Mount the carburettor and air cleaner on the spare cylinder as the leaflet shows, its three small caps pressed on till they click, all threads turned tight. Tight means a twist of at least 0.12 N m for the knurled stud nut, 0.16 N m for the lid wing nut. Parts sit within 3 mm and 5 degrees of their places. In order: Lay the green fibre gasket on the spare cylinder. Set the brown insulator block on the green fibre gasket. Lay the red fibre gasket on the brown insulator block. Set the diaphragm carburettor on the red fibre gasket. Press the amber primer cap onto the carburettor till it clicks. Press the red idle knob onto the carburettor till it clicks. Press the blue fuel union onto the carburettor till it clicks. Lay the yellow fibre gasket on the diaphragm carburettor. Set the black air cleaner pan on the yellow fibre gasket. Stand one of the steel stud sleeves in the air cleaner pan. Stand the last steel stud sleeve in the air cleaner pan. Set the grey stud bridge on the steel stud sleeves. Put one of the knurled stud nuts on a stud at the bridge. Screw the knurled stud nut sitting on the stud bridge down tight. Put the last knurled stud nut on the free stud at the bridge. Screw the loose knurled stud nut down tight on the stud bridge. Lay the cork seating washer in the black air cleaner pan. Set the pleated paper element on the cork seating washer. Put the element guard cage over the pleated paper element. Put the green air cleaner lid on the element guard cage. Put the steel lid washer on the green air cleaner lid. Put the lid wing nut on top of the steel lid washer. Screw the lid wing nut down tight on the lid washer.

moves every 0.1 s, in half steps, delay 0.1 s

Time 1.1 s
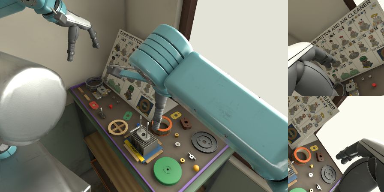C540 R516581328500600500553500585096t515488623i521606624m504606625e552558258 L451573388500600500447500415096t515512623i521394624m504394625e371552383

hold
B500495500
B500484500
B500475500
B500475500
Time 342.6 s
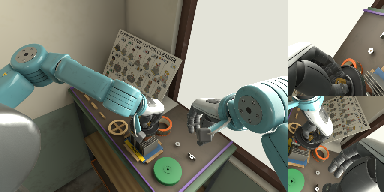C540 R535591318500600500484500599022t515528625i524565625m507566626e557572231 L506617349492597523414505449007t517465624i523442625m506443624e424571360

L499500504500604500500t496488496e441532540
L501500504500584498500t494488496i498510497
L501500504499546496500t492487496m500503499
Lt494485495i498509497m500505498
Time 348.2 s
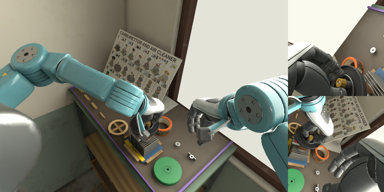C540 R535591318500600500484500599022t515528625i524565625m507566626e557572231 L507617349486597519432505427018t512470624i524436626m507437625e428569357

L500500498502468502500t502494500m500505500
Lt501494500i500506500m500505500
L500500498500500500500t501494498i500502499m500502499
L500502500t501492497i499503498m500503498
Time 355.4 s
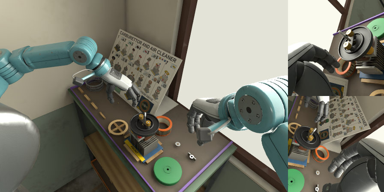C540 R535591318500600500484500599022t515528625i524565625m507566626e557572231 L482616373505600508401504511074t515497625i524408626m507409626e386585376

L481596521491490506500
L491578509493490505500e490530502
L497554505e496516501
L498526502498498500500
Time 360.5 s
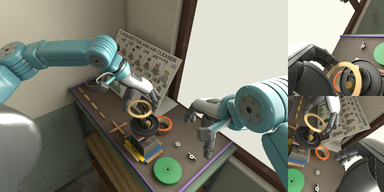C540 R535591318500600500484500599093t515493624i524601626m507601625e557572231 L501608356499600500401499486078t515499625i524406626m506407625e406574370

L512548488500496498500
L504528497
hold
hold
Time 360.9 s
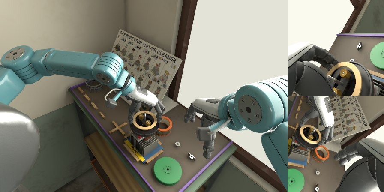C540 R535591318500600500484500599093t515493624i524601626m507601625e557572231 L504617353500600500401500484078t515499625i524406626m506407625e410577370

hold
L500504500502500500500
L500506500504500501500
L498506500
L500506500
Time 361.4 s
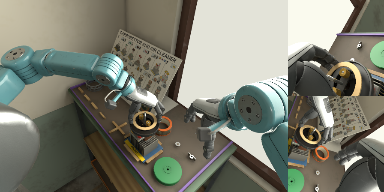C540 R535591318500600500484500599093t515493624i524601626m507601625e557572230 L503617353500600501401500484078t515499625i524406626m506407625e410577370

hold
L500502500
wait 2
Lt499497500i500501500m500502500
Lt501500500i500501500m500501500
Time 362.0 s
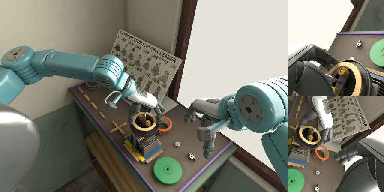C540 R535591318500600500484500599093t515493624i524601626m507601625e557572230 L503618353500600502401500484078t515499625i524406626m506407625e410578370

Lt500501500i500499500m500499500
Lt500501500i500498500m500498500
Lt500502500i500497500m500497500
Lt500503500i500496500m500497500
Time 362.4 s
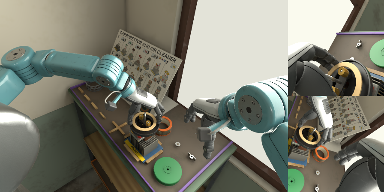C540 R535591318500600500484500599093t515493624i524601626m507601625e557572230 L503618353500600502401500484081t515501625i524405626m506406625e410578370

Lm500495500
hold
Lt500501500
Lt500501500
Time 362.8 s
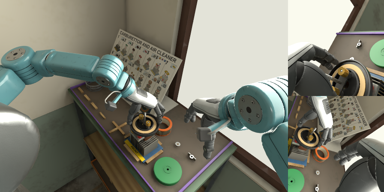C540 R535591318500600500484500599093t515493624i524601626m507601625e557572230 L503618353500600502401500484088t515504625i524401626m507401625e410578370

R500510510 L497490505500506500500i500499500
R497526531501500504500 L490470514500518500500
R495542556499500506500 L477456532500526500500
R494556576497500509500 L462452555498528500500
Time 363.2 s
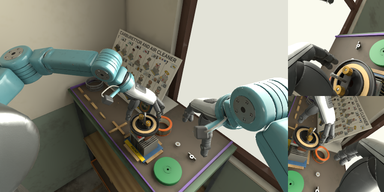C540 R535595322498600500484500599093t515493624i524601626m507601625e557572232 L502614355500600502400500492090t515505625i524400626m507401625e409577370

R491566586498500511500 L450452571498528500500
R492572588500500510500 L445452577500524500500
R492572588502500510500 L444454580500522500500
R492572590500500510500 L442456580500522502500e474492504
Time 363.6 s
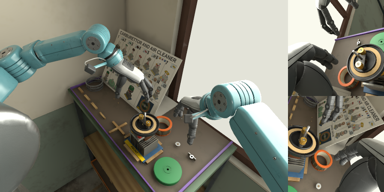C540 R533609340491600498484501599093t515493624i524601626m507601625e558574247 L491603370501600501401500512090t515505625i524400626m506401625e401579373

R492572592500500510500 L444458580500522502500e484488501
R492572592500500510500e481530582 L447460575500524500500e496490499
R492570588500500510500e474532581 L453466564500522500500e506488497
R491566586502500510500e470540580 L463472550500518502500
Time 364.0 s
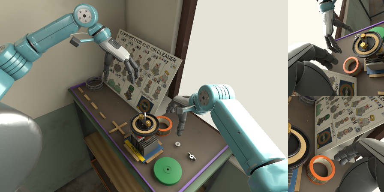C540 R530625360483598496484501599093t515493624i524601626m507601625e555581265 L479594387501600500404501529090t515505625i524400626m506401625e397577373

R493558574502502510500e470542567 L479482532500512502500
R497546559501502508500e471532557 L492492513
R498530537e479520536
R499512516e490510516
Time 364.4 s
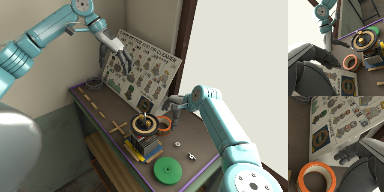C540 R529636375476597496484500599093t515493624i524601626m507601625e548588280 L475591392500600500407500536090t515505625i524400626m506401625e399575372

hold
R500498500500500500500
hold
hold
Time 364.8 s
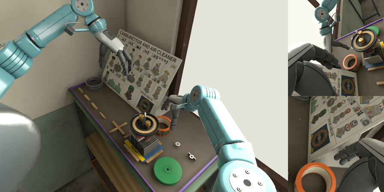C540 R529637376476597496484500599093t515493624i524601626m507601625e547590282 L475591392500600500407500536090t515505625i524400626m506401625e399575372

hold
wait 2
R502498502
hold
hold
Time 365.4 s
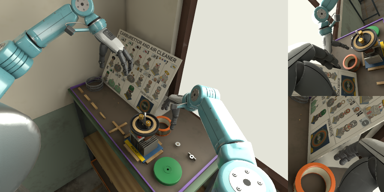C540 R529637376476597496484500599093t515493624i524601626m507601625e547590282 L475591392500600500406500535090t515505625i524400626m506401625e399575372

hold
R481524497
R467544495
R475548496
R489540498
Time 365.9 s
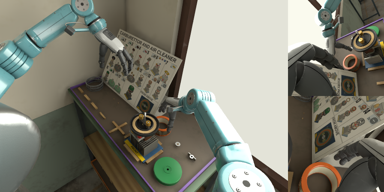C540 R525641375476597496484500599093t515493624i524601626m507601625e547591282 L475591392500600500406500535090t515505625i524400626m506401625e399575372

R498524498
hold
hold
R500500500t500504500i500498499m500497500
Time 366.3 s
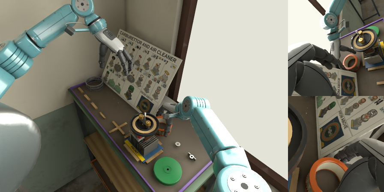C540 R524647375476597496484500599093t515493624i524601626m507601625e547594282 L475591392500600500406500535090t515505625i524400626m506401625e399575372

Rt500506500i500496499m500494500
Rt500506500i500496499
Rt500506500i500494500m500494500
Rt500506500i500493500m500494500
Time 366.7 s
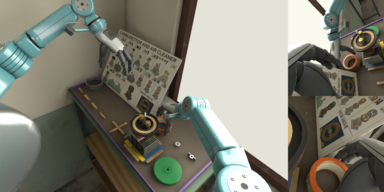C540 R524647375476597496484500599082t515499624i524596625m507595625e547594282 L475591392500600500406500535090t515505625i524400626m506401625e399575372

Rt500506500i500493500
Rt500504501i500498501m500499501
Rt500510501i499497501m500498500
Rt501516501i499494501m500495500
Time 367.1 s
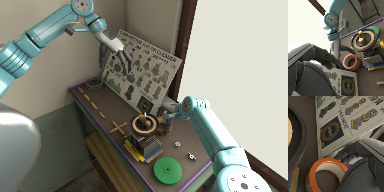C540 R524647375476597496484500599078t515500624i524593625m507593625e547594282 L475591392500600500406500535090t515505625i524400626m506401625e399575372

Ri499493500m500493499
Ri500492501
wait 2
R500474500 Lt500505499i499496499m500496500
R500446500
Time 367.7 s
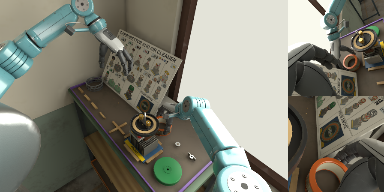C540 R524646375476597496484500599075t515502625i524592626m507592625e547594282 L475591392500600500406500535090t515505625i524400626m506400625e399575372

R500418500e498456498
R500402500e494448499 Li500499500
R497392496e492446499
R493390493e489448498
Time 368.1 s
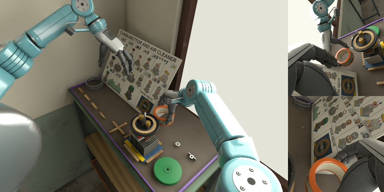C540 R524628375476597496484500599075t515502625i524592626m507592625e547586282 L475591392500600500406500535096t515510624i523396625m507397625e399575372

R486390486e489448496
R478394477e492444485
R463408461
R451428447
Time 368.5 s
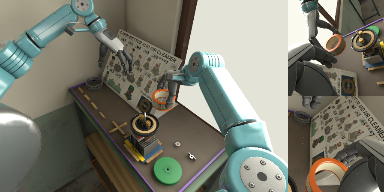C540 R520605371476597496484500599075t515502625i524592626m507592625e545574280 L475591392500600500406500535096t515510624i524396625m507397625e399575372

R439460433
R434498427
R448540441498500502500e523502456
R466568463e520516473
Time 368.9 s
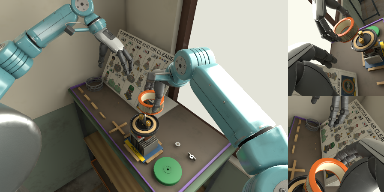C540 R507599357477597497484500599075t515502625i524592626m507592625e548568270 L475591392500600500407500535096t515510624i524396625m507397625e399575372

R483568482e514520488
R495552495e510520496
R500526498e504512501 L500500500
Re502502498
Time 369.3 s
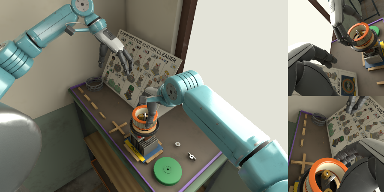C540 R504612353476597496484501599075t515502625i524592626m507592625e551571266 L475591392500600500406500535096t515510624i524396625m507397625e399575372

R500500500
hold
R500500502
hold
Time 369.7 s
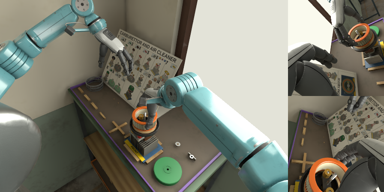C540 R504612353476597496484500599075t515502625i524592626m507592625e552571266 L475591392500600500406500535096t515510624i524396625m507397625e399575372

R500500500500500502500
R502504502499500506500
R502506502499500506500
R500508502
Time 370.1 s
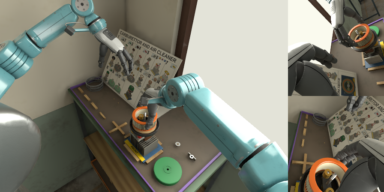C540 R504612353473596495484500599075t515502625i524592626m507592625e552572266 L475591392500600500406500535096t515510624i524396625m507397625e399575372

R500508500
R500508500
R500506500
hold
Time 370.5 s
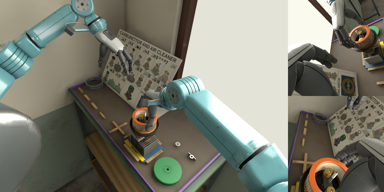C540 R504614353472596495484500599075t515502625i524592626m507592625e552573266 L475591392500600500406500535096t515510624i524396625m507397625e399575372

hold
hold
Rt500507500i500497500m500497500
Rt499500500i500499500m500499500
Rt500499500i500501500m500501500
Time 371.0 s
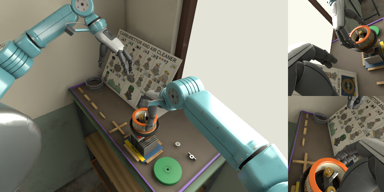C540 R504614353473596495484500599076t515502624i524592626m507593625e552574266 L475591392500600500406500535096t515510624i524396625m507397625e399575372

Rt500499500i500502500m500502500
Rt500499500i500503500m500503500
Rt500498500i500503500m500503500
Rt500493500i500504500m500506500
Ri500505500
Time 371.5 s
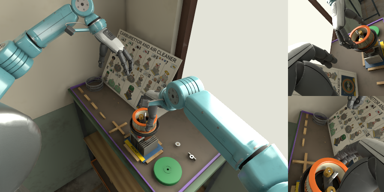C540 R504614353473596495484500599082t515499624i524596626m507596625e552574266 L475591392500600500406500535096t515510624i524396625m507397625e399575372

hold
hold
R500486500 L493508509500494500500
R500464498500500498500m499500500 L482520527500484500500
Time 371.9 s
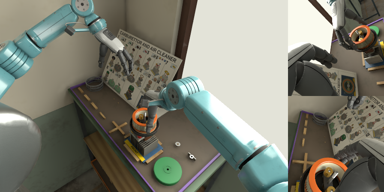C540 R504614353473596495484500599093t515492624i524601626m507600625e552574266 L475591392500600500406500535096t515510624i524396625m507397625e399575372

R510450484501500492500 L467536548500472500500
R530450461503498483500 L455546562500462500500
R551454439503498481500e512478437 L448554571500458500500
R561458428503500483500e514484425 L447558575500454500500
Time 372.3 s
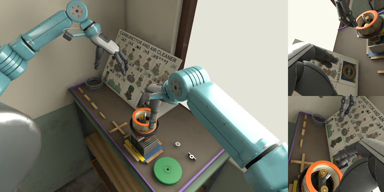C540 R507605349479598496484500599093t515492624i524601626m506600625e552570262 L468598402500600500401500517096t515510624i524396625m507397625e391579375

R565464423502500486500e516496421 L445560577500454500500
R566468421500500488500 L445558577500454500500
R565468423500500488500 L445558577502452500500
R563472425500500486500 L445560577502452500500
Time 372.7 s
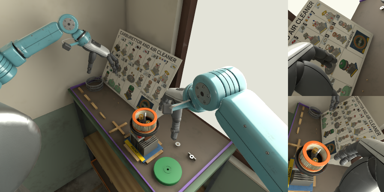C540 R522597333490599499484499599093t515492624i524601626m506600625e556569245 L456611418500600500402499482096t515510624i524396625m507397625e379585376

R554476435500500488500 L445558577500454500500e471516498
R541480451500500490500 L445558577500454500500e480514499
R528488469499500492500 L447556577502454500500e488516500
R512496486499500496500 L449556575502456500500
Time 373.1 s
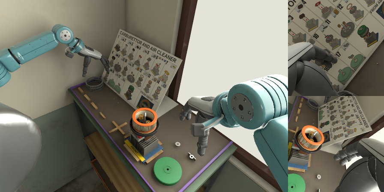C540 R534592319498600500484499599093t515492624i524601626m506600625e557572232 L444624435500600499414499449096t515510624i524396625m507397625e373590376

L455548564502462500500
L467538548500470500500
L479524532500480500500
hold
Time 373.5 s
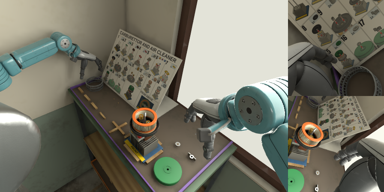C540 R535591318500600500484500599093t515492624i524601626m506600625e557572231 L435634448500600499432500427096t515510624i524396625m507397625e373593376

L498502502
hold
hold
L509516493
